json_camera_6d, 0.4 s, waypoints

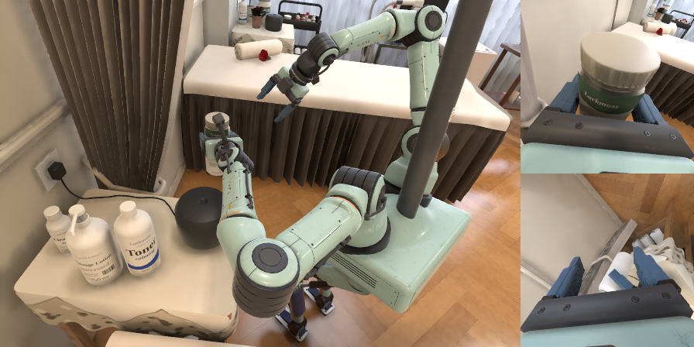R 32 -206 897, -59 53 61, 60 79 -11, 80. L -131 -109 864, -33 -40 85, 94 -14 30, 73. Camera 648, 9 -76 -65
{"right": {"position": [0.032, -0.206, 0.897], "rotation": [0.542, -0.302, 0.784, 0.598, 0.794, -0.107], "gripper": 0.080}, "left": {"position": [-0.131, -0.109, 0.864], "rotation": [-0.001, -0.905, -0.426, 0.942, -0.144, 0.302], "gripper": 0.073}}

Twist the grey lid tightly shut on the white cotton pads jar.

{"right": {"position": [0.053, -0.207, 0.894], "rotation": [0.503, -0.273, 0.820, 0.520, 0.853, -0.036], "gripper": 0.080}, "left": {"position": [-0.209, -0.067, 0.778], "rotation": [-0.087, -0.881, -0.465, 0.776, -0.353, 0.523], "gripper": 0.063}}
